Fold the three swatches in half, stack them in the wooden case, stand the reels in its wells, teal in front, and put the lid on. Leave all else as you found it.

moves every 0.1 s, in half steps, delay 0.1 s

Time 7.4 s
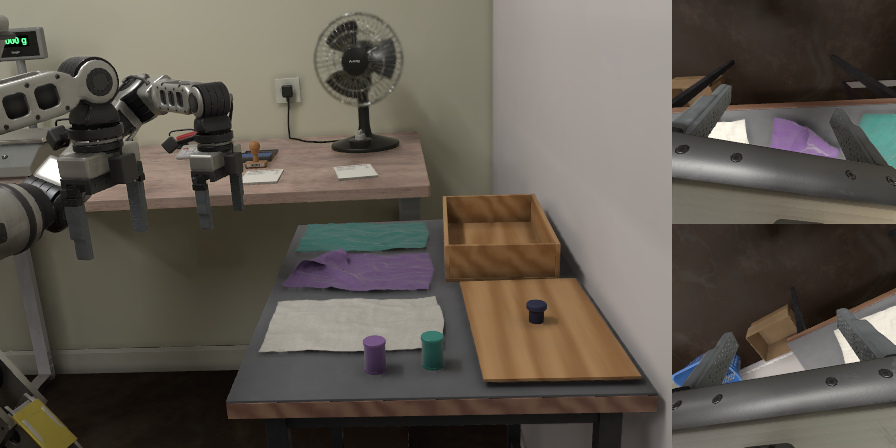C518 R419577477500600500535500594110e366536430 L441595562500600500535500594110e396543618

hold
R500496500 L500496500
R500484500e500484500 L500484500e500484500
R500470500e500468500 L500468500e500468500
R500458500e500458500 L500456500e500458500
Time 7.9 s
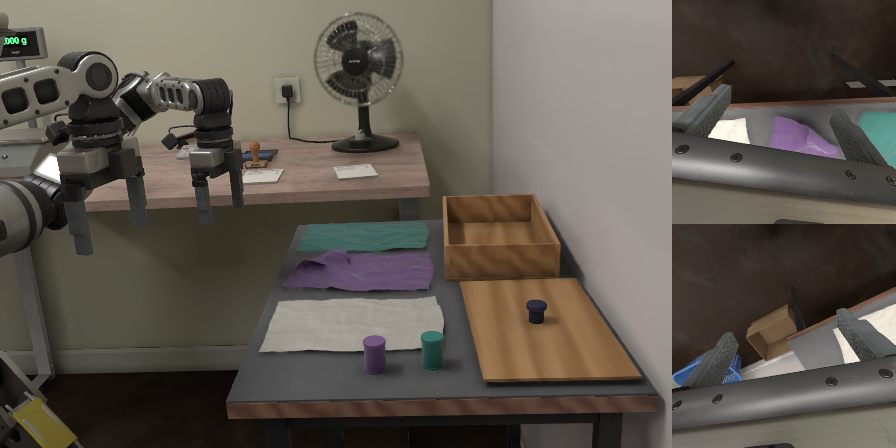C518 R419573477500600500535500594110e366532430 L442591562500600500535500594110e396540618

R500448500e500456502 L500450500e500454498
R500448500e500456502 L500450500e500454498
R500458500e500458500 L500458500e500458500
R500460500e500458500 L500460500e500460500
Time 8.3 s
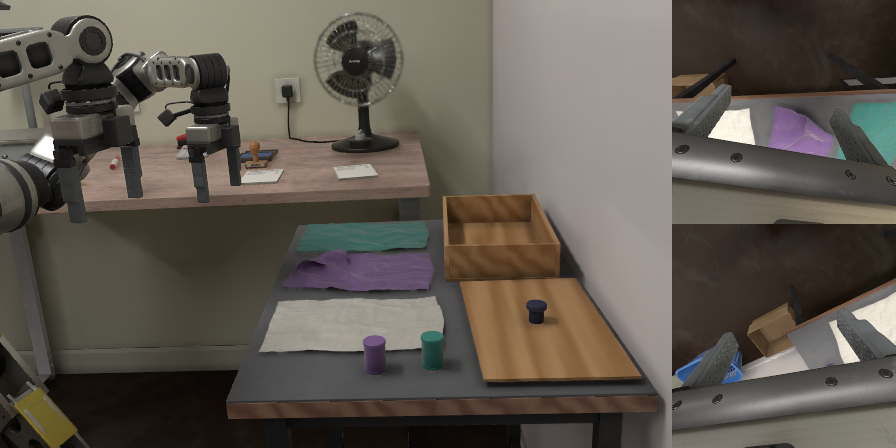C518 R419563477500600500535500594110e366523430 L442581562500600500535500594110e396530618

R500458500e500458500 L500460500e500460500
R500460500e500458500 L500460500e500458500
R500460500e500458500 L500458500e500458500
R500460500e500460500 L500460500e500460500
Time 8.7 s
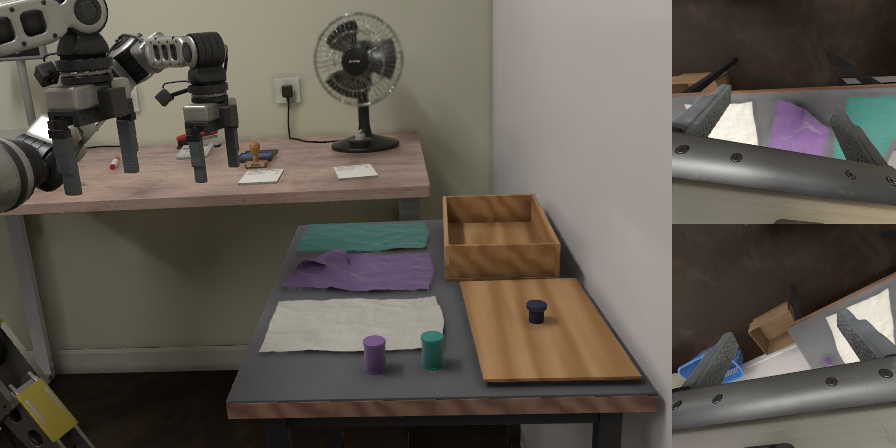C518 R419555477500600500535500594110e366516430 L442573562500600500535500594110e396523618

R500468500e502464498 L500470500e500464502
R500484500e501474496 L500484500e502476502
L500496500
hold
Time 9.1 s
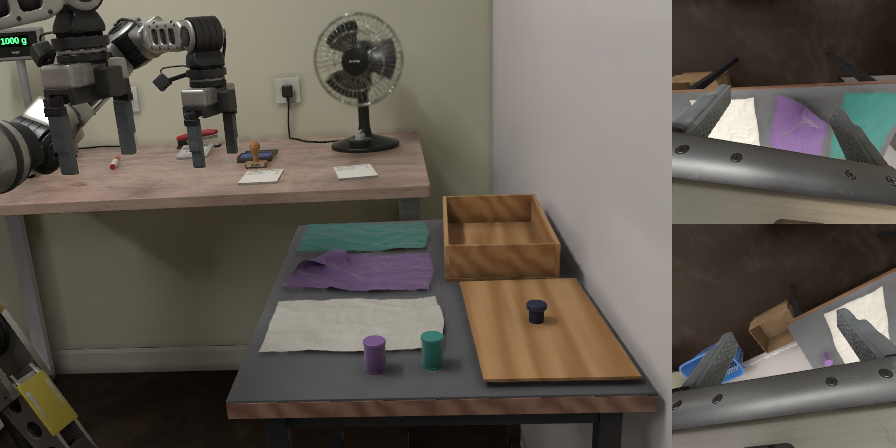C518 R419549477500600500535500594110e366508430 L441567562500600500535500594110e396515618

hold
hold
hold
B500500503
B501500509
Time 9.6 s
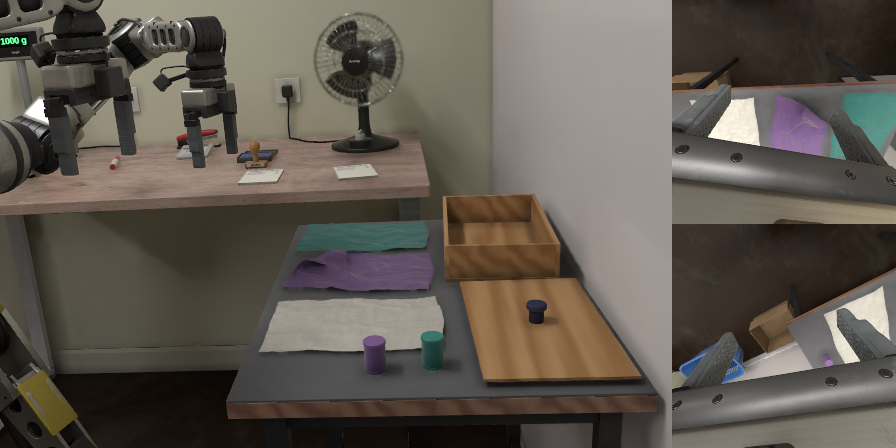C518 R419549477500600500535500594110e366508430 L441567562500600500535500594110e396516618

B502500518
B504500528
R500500502 L500500502 B505500537
B505500545
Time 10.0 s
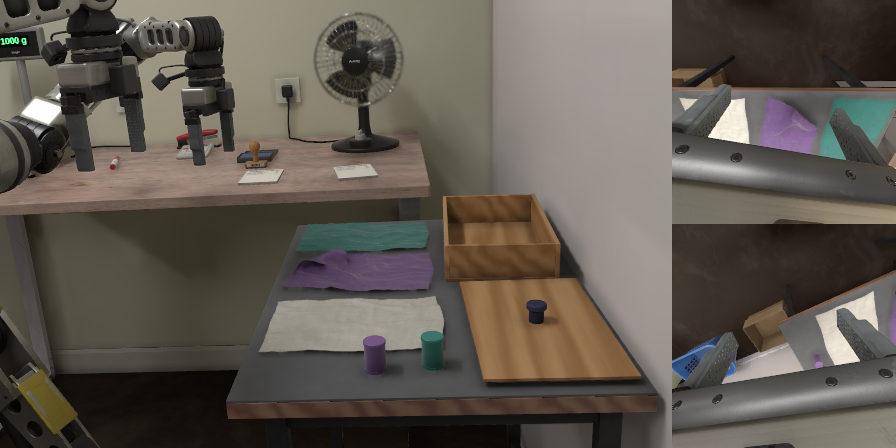C518 R422549483500600500529500596110e371508431 L440567569500600500529500596110e392516621

L498500502 B506500553
B507501560
B508501565
R500500502 B508501570
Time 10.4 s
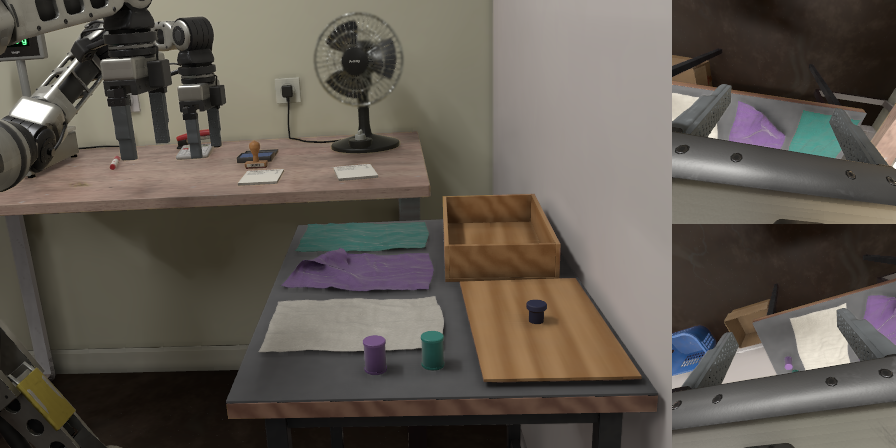C518 R430549499500600500512500599110e387508439 L432567587500600500512500599110e377516630

B508500574
B509500577
B509501579
B509501580
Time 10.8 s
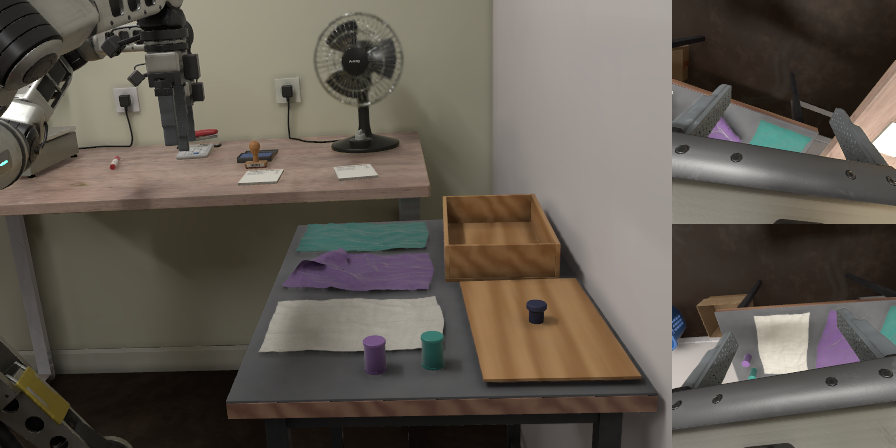C518 R436549525500600500486500599110e413508459 L415567611500600500486500599110e348516638

R500500502 L498500502 B509501579
B509500577
B509500575
B509501572
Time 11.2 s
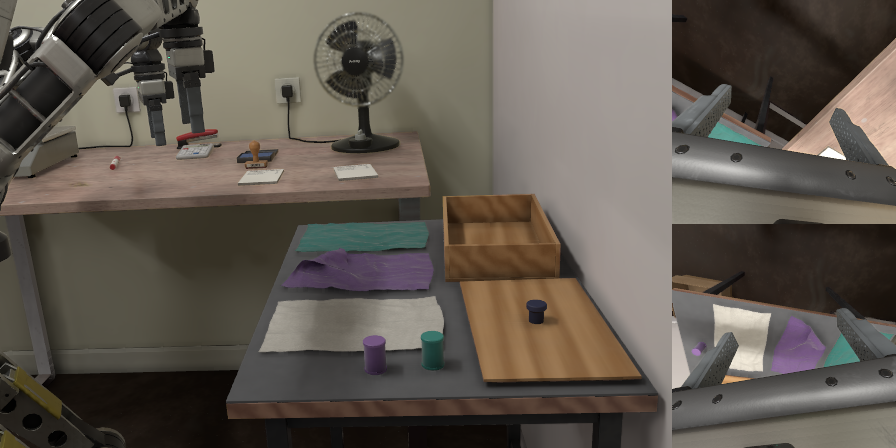C518 R436549548500600500465500594110e425508474 L397567627500600500465500594110e329516639

B508501567
B507500560
L502500498 B506500554
B506500547
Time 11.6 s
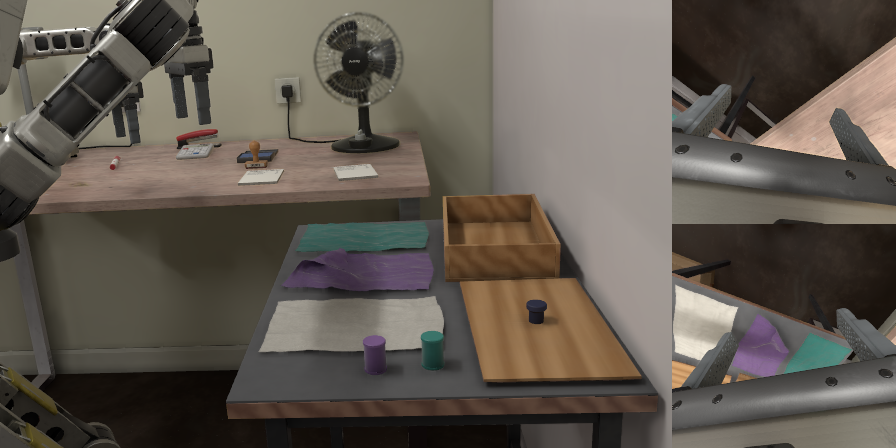C518 R431549570500600500446500584110e438508499 L376567638500600500446500584110e304516635

B505500539
R502500498 B503500530
B502500521
B501500512
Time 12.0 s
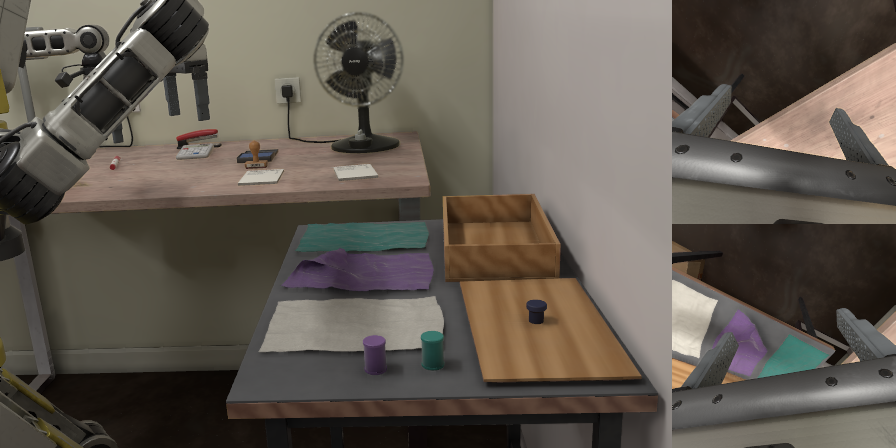C518 R428549578500600500438500579110e441508508 L367568642500600500438500579110e296516632

L504500499 B502500503
B508500494
R502500500 B518500485
B528500476
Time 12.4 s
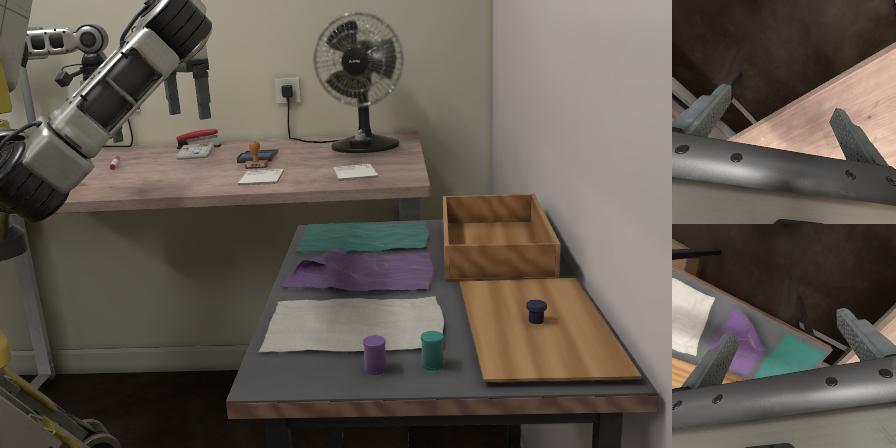C518 R431549580500600500439500579110e444508510 L371567644500600500439500579110e299515635

R504502501 B537499468
L502500502 B546498461
B553498455
B558498449
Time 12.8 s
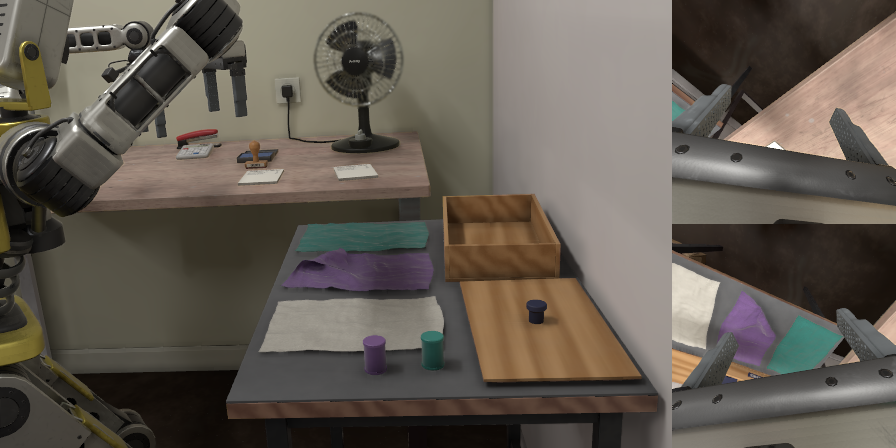C518 R453549580500600500448500586110e457508510 L401567651500600500448500586110e329515650

L502500500 B562497446
R502500498 B566496444
R502500498 B567496442
B566496442
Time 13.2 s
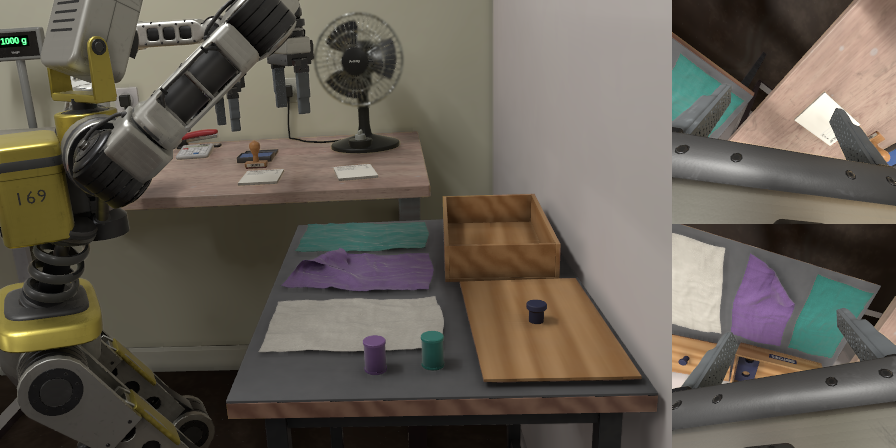C518 R485549577500600500464500593110e477508506 L446567656500600500464500593110e375515667

B564497445
B561497448
B555497452
B549498457
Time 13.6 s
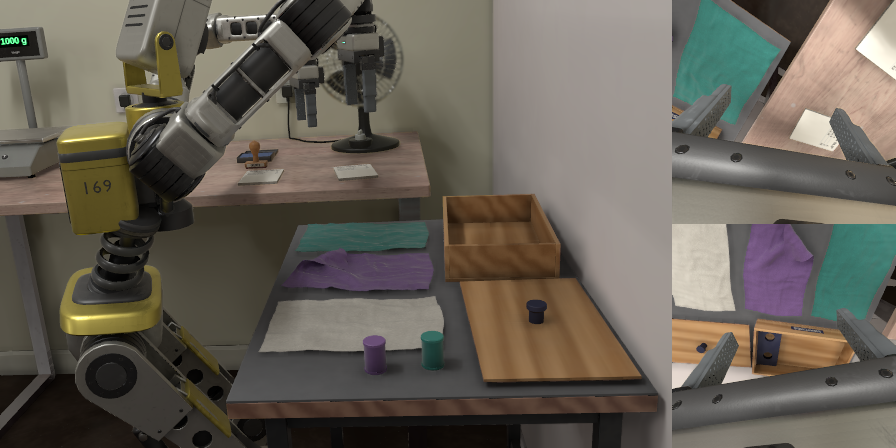C518 R512549570500600500478500598110e491508502 L484567653500600500478500598110e410515674

B541499464
B532499472
L496500501 B523499480
B513500489
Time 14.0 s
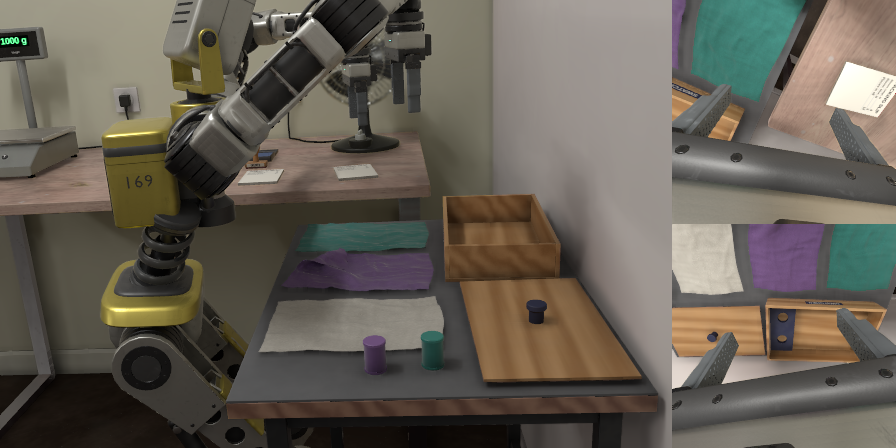C518 R529549562500600500488500599110e503508496 L511568648500600500488500599110e442515677

R498500502
hold
hold
L500500500
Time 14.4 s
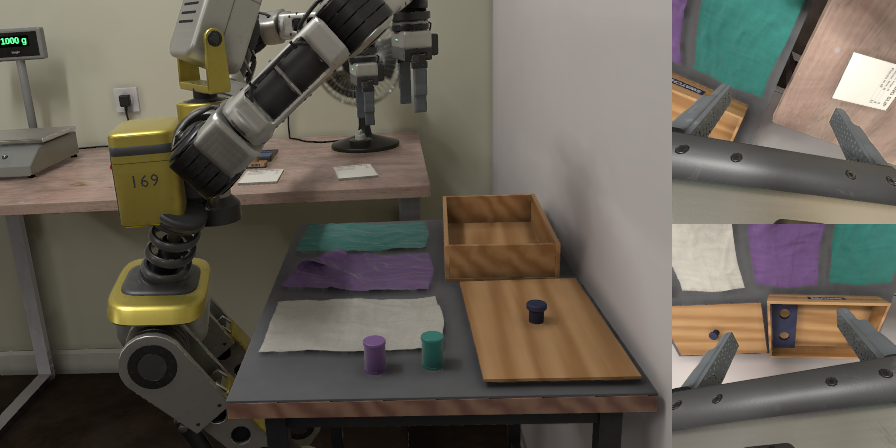C518 R531549561500600500489500599110e505508495 L513567647500600500489500599110e447515677

R500500500
hold
hold
hold
R499512488502508500497
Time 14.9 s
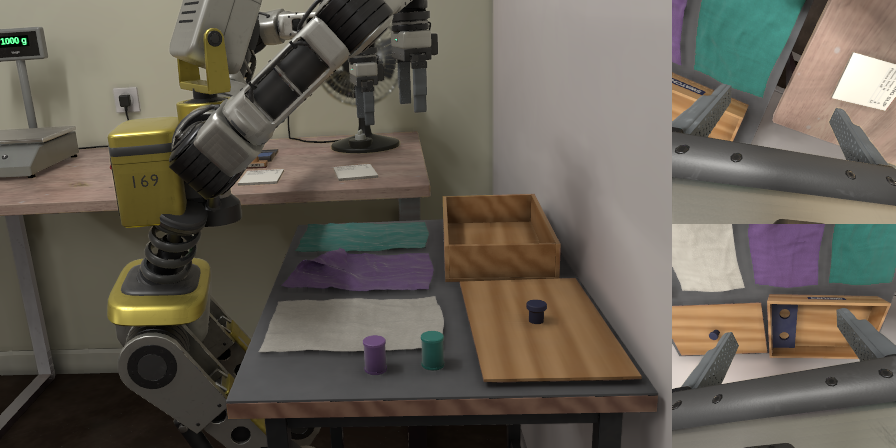C518 R531549561500600500489500599110e505508495 L513567647500600500489500599110e447516677

R499524476504518499491
R498536462504526501500
R496544454506532501494
R496548452506534501500
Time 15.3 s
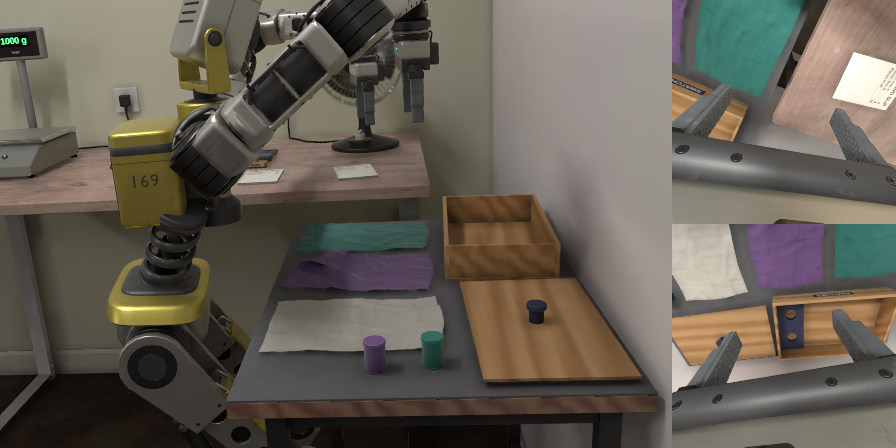C518 R531555555500600503504497600095e505511485 L513567647500600500489500599110e447516677

R497546449507534503494
R497546449509536502500e483518438
R497548449509536502494e479518439
R495548450507534503500
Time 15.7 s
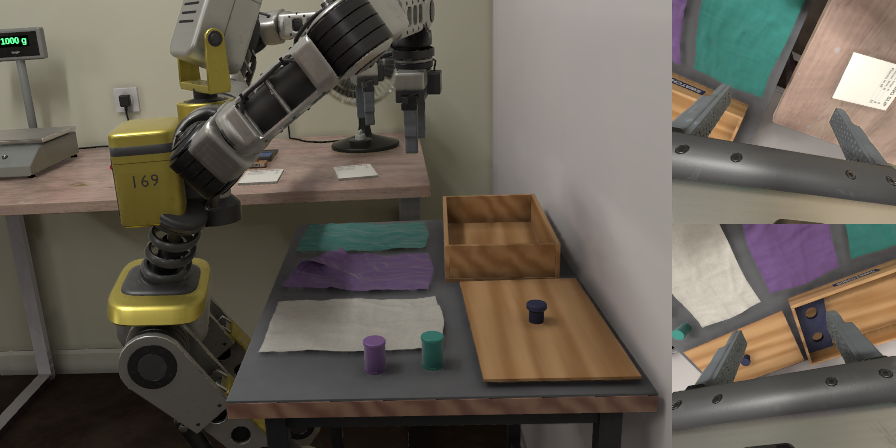C518 R530565545501600508528492596089e502514474 L513567647500600500489500599110e447516677

R497548449507534503495
R497548449507534505500
R497548449507534505494
R497548449507534505500
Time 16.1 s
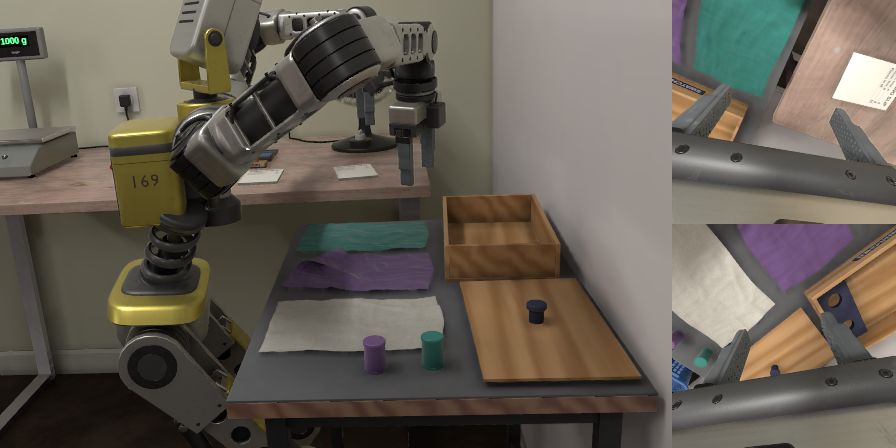C518 R529575534501599514552488584078e498520461 L513567647500600500489500599110e447516677

R495548450505536505494
R495548450506536507500
R497548449508534507494e466534456
R497546449508534507500e463534459
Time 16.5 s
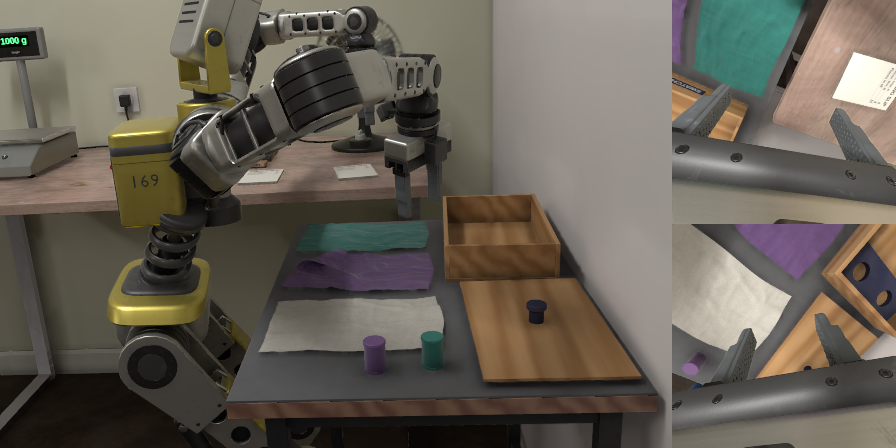C518 R529588522501598519576486564060e490530448 L513567647500600500489500599110e447515677

R497546449508534507494e463538463
R497548449508534507500e461546461
R497548449508534507494e461558463
R497548449506534509500
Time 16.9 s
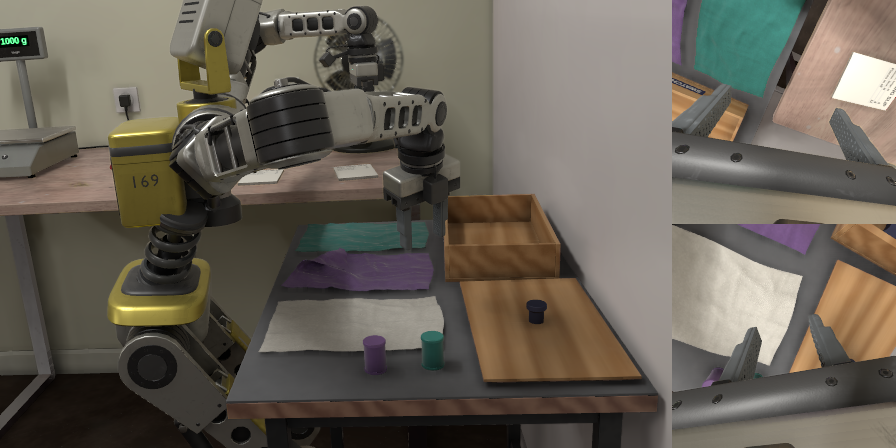C518 R528597512502597524589487544054e483537441 L513567647500600500489500599110e447516677

R497548449506534509494
R497548449506534509500
R495546450508532509492
R495546450508532510500
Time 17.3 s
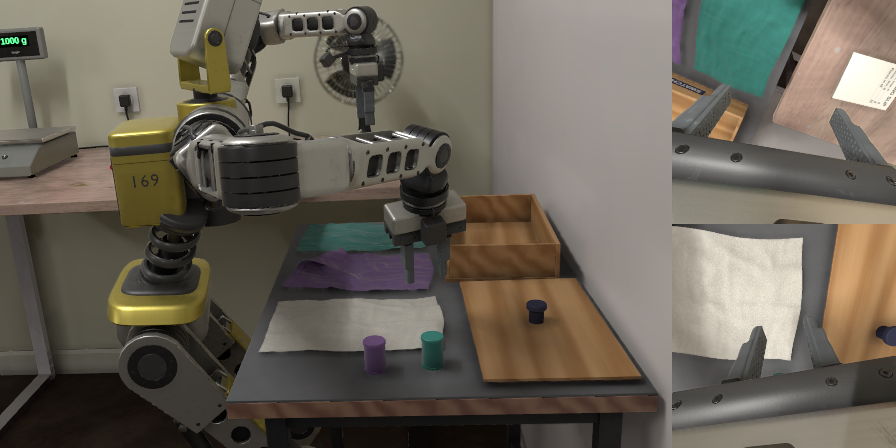C518 R527607501502596529598492518042e474548435 L513567647500600500489500599110e447515677

R498544453506532509500
R498536462504526507500
R498526474503518505500
R499514486503508503500
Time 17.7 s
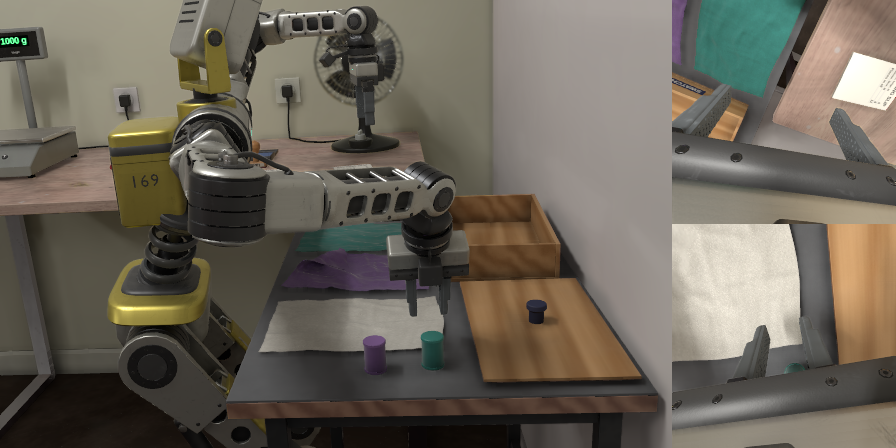C518 R527617491503594533600498495034e466554432 L513567647500600500489500599110e447516677

hold
hold
hold
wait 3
L500500500498498498500
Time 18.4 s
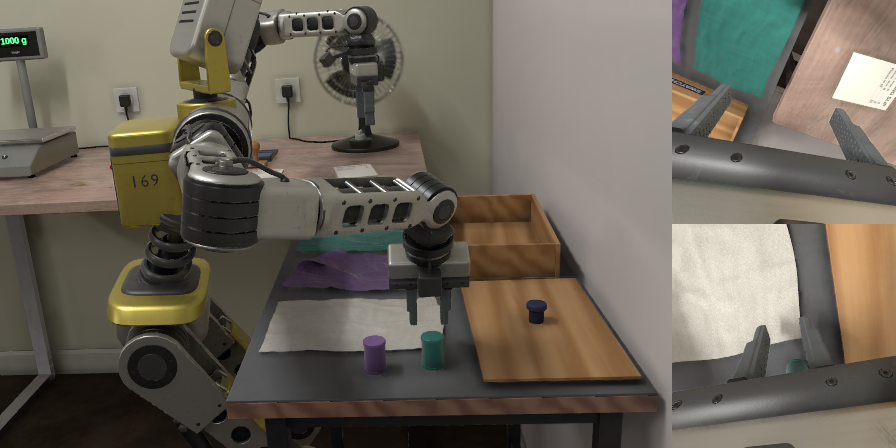C518 R527619489503594534600500492034e465555432 L513567647500600500489500599110e447515677

L500500500493498495500
L500498498490496492500
L502498498488494490500
L503496495483494489500e478520513
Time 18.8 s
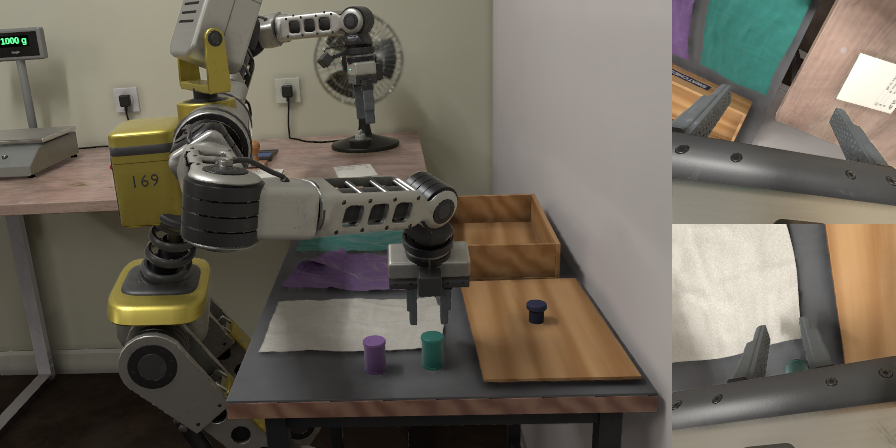C518 R527619489503594534600500492034e465555432 L513567647505600493486507599110e444519680

L503496493479494488500
L502494491476494485500e472536520
L506492489473492481500e470540521
R500500500 L507490484470492482500e472546520
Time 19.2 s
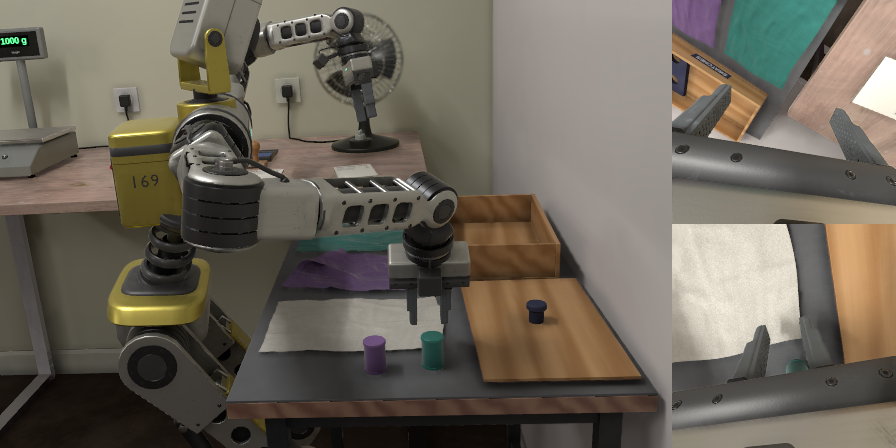C518 R527618489503594534600500492034e465555432 L514566645518596476483527595110e438526684

L510486479467494480500e474558522
L511482475462494477500e477564519
L512478469460494476500e483574518
L514470462458496476500e489580517
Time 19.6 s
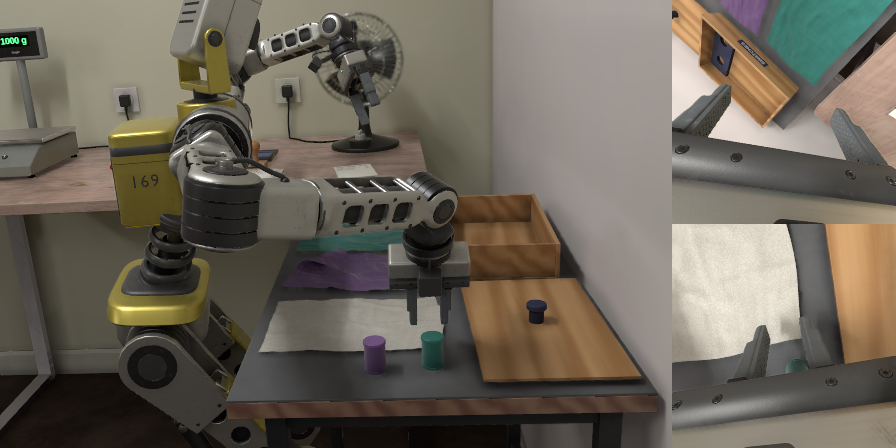C518 R527618489503594534600500492034e465555432 L517562640535581453486554583110e433540688

L515462456454500475500e496580511
L512454450451502474500e506586507
L509444445449504474500e517594503
L511444447450508476500e530592496
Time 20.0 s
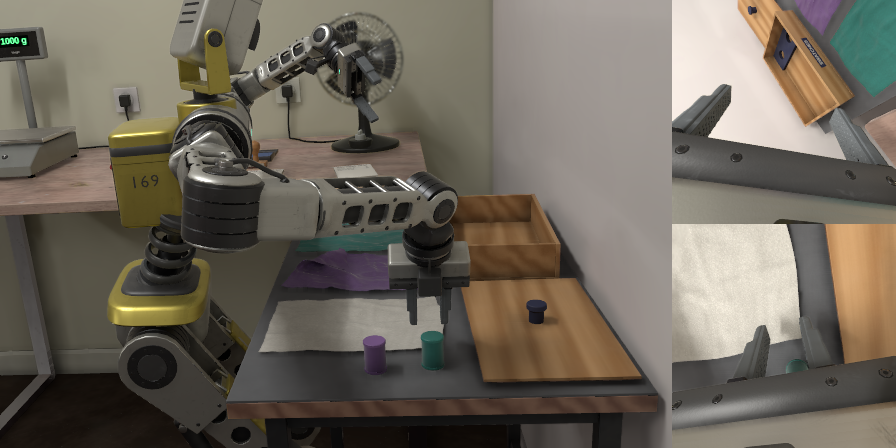C518 R527618489503594534600500492034e465555432 L519553630546555431497579561110e433554690

L520466459454510483500e543592489
L537502474460510494500e553592480
L549532473467512501500e563592470
L552542456472514502500e567582461
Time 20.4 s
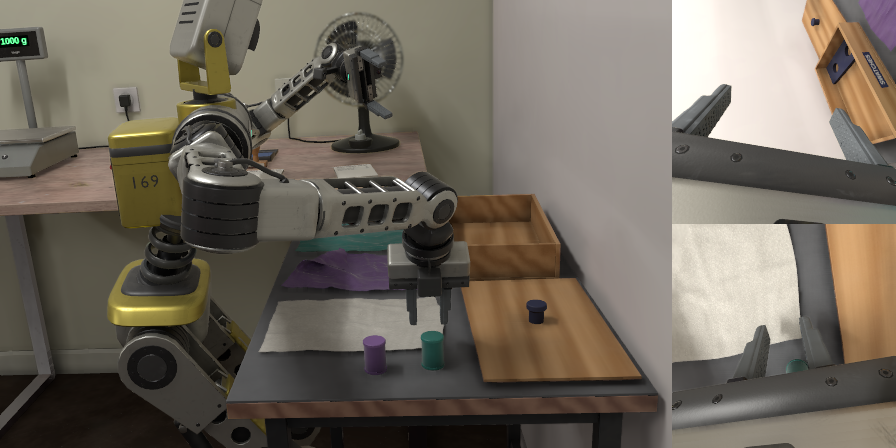C518 R527618489503594534600500492034e465555432 L527550621543522413509595529110e446579685

L549544434474518503500e572574454
L547542414480522502500
L541538397487526499500
L536536380498532490500
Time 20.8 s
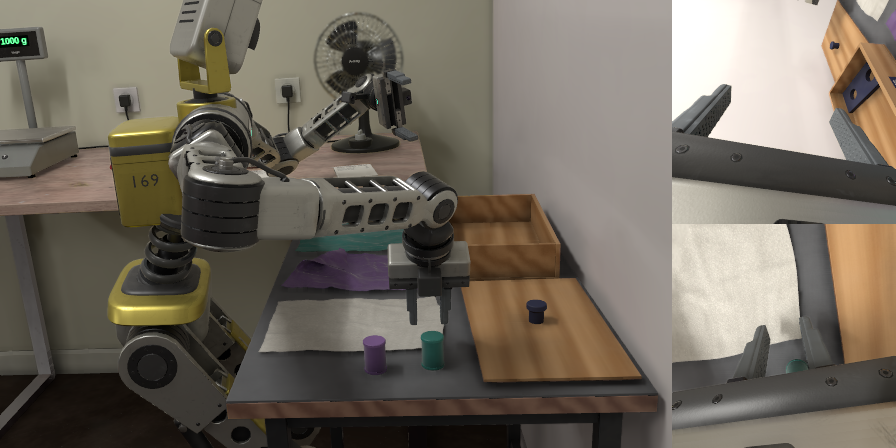C518 R527619489503594534600500492034e465555432 L537560603527509404512599512110e464593674

L526532364508538482500e605512426
L501506504500500502500
hold
hold
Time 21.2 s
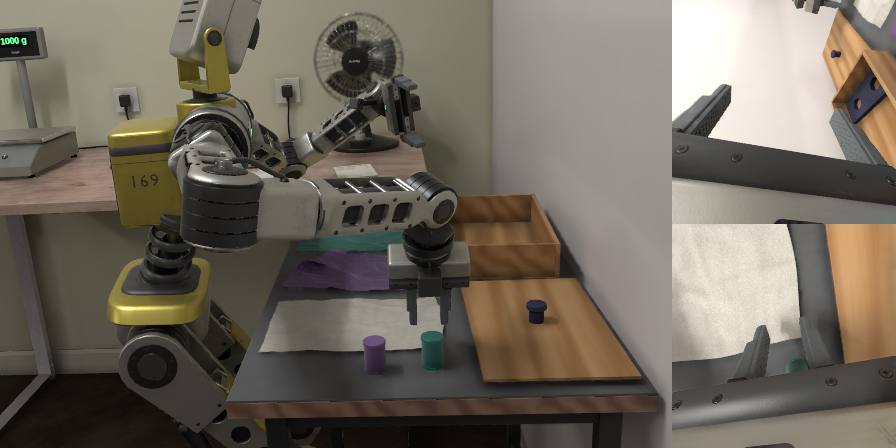C518 R527618489503594534600500492034e465555432 L537560602526509404512599512110e464593673

hold
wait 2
Le496490509
Le495482513
L500498502
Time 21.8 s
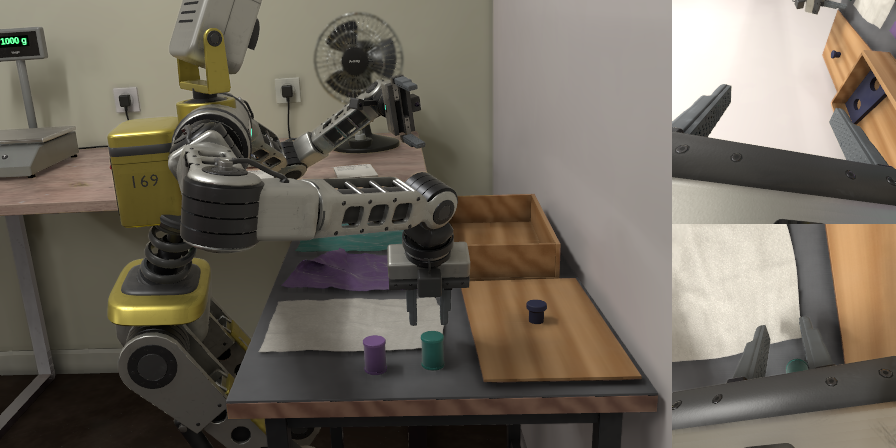C518 R527619489503594534600500492034e465555432 L537560602526509404511599512110e464593674

hold
R500500500
hold
hold
L499508488507500494500
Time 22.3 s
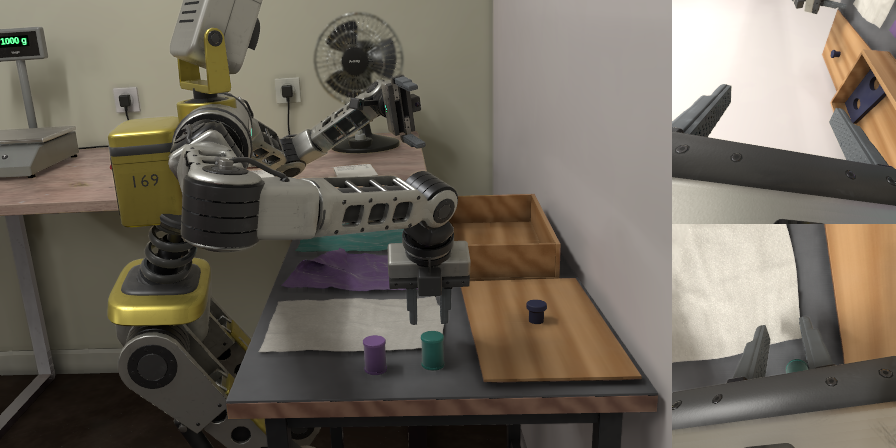C518 R527618489503594534600500492034e465555432 L537560602526509404511599512110e464591675

L499518476516502488493
L497526466523504485500
L495532458527504482495
L496536454530506479500
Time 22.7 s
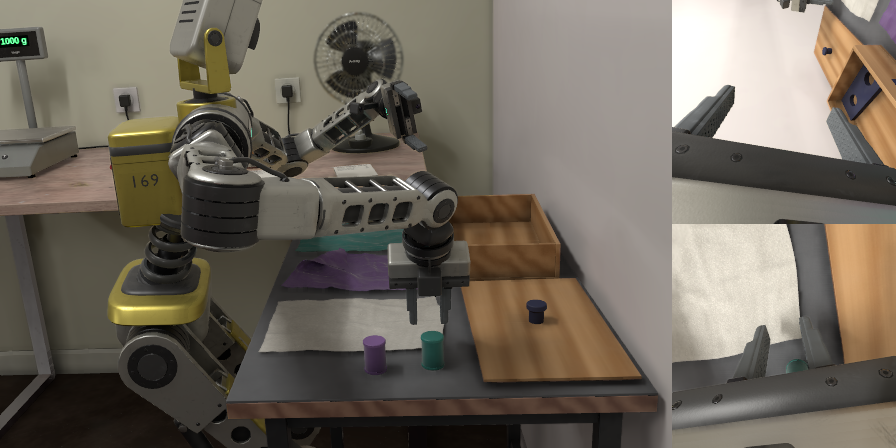C518 R527618489503594534600500492034e465555432 L537564596526519405521595525098e467590674

L496536454530508479495
L497536456530510479500
L497536456531510481495
L497536456531510481500
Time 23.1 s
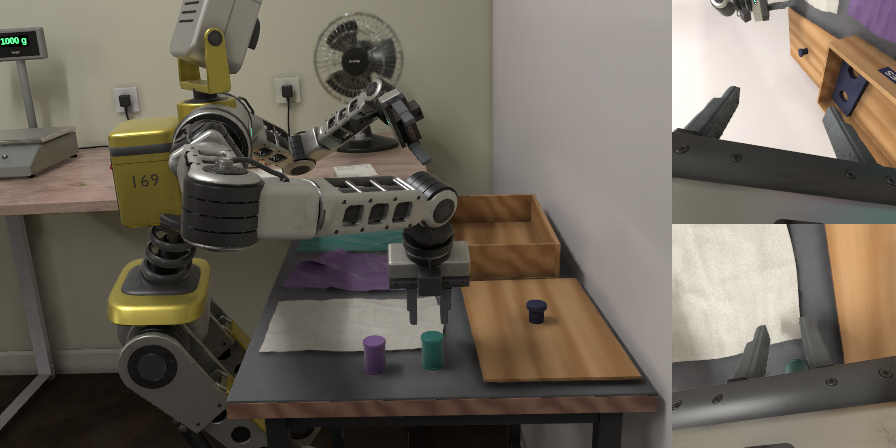C518 R527618489503594534600500492034e465555432 L536573586524537410537582544088e473589671

L495534456531512481496
L495534456529514482500
L495536456529514484495
L495536456529516484500
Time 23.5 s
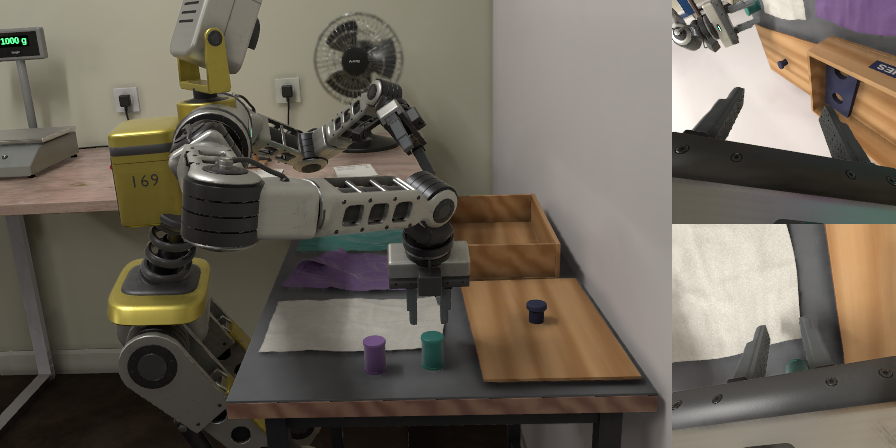C518 R527618489503594534600500492034e465555432 L535579577523551417551566555084e479587667

L495534456529518484495
L497534456530518486500
L497532458530518486495
L495532458528520486500
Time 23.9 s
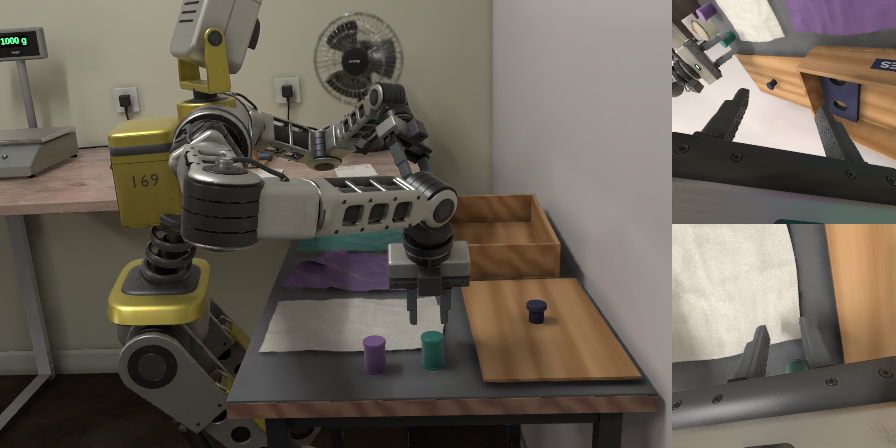C518 R527618489503594534600500492034e465555432 L534588566519568429567543560069e491584658

L495534458528522488496
L495534458529522490500
L495532456529522490495
L495532458527522490500
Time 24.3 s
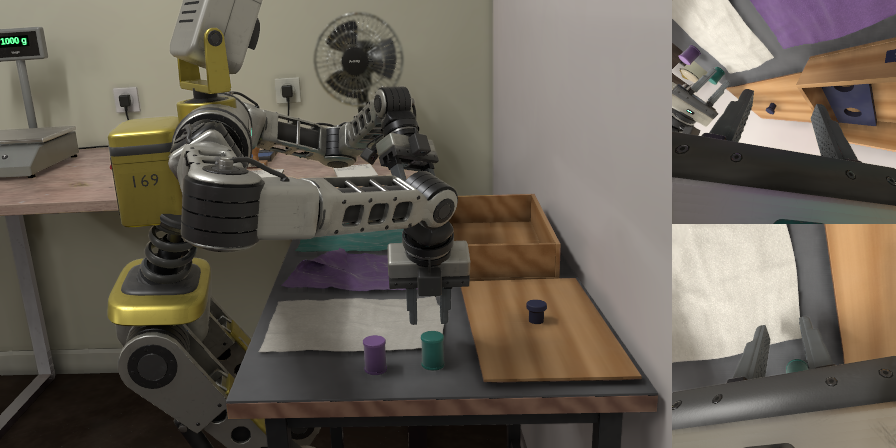C518 R527618489503594534600500492034e465555432 L533595557515581443580524555060e500581647

L495534458527524490495
L495532458527526492500
L495532458525526495495
L495532458525526495500
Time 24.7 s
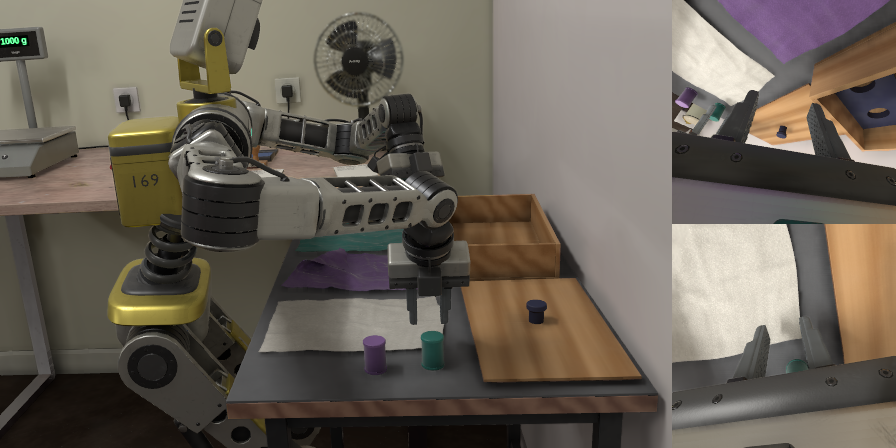C518 R527618489503594534600500492034e465555432 L532603547511590458590508542050e506577633

L495530458525526495496
L495530458526526497500
L493530459524526499495
L493530459525528501500
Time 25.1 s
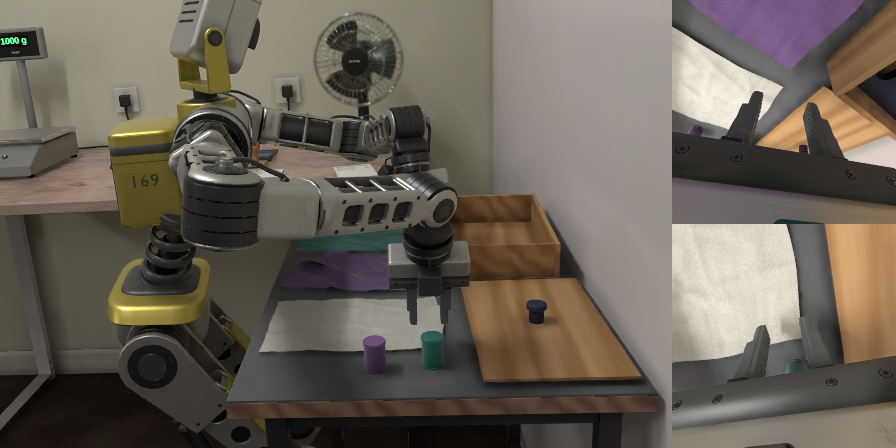C518 R527618489503594534600500492034e465555432 L531610538507597475597499523041e509573618

L495530458525528501493
L495530458523528501500
L496528462521526502500
L496522470517522503500
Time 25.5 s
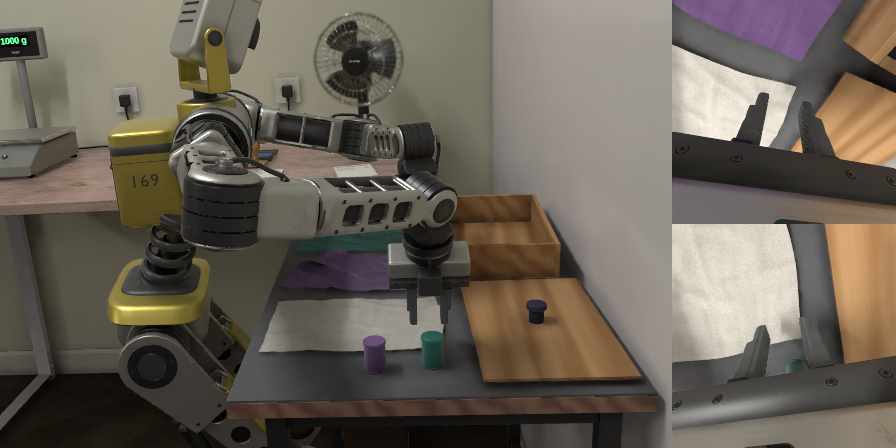C518 R527618489503594534600500492034e465555432 L530616530502599490600498504034e509570604

L497516478513516503500
L499508488506508501500
L499502496502502500500
hold
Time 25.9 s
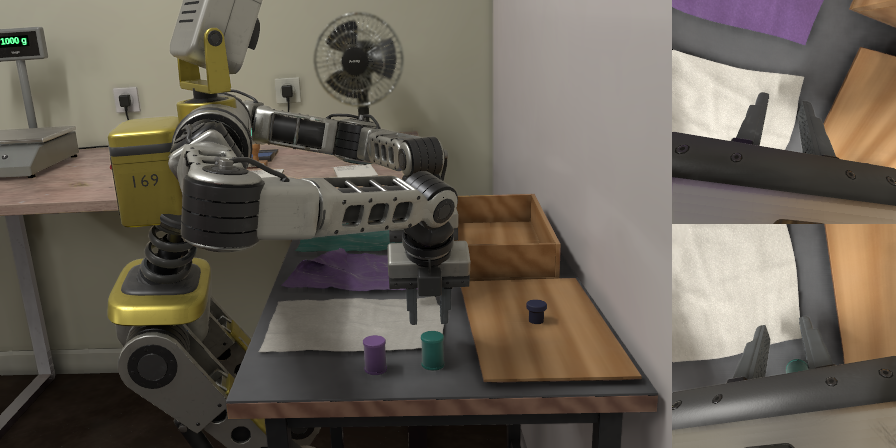C518 R527618489503594534600500492034e465555432 L530619525500600500600500492034e507569593

hold
R498514498 L500514498
R497530497 L497530497
R497536497 L495536497
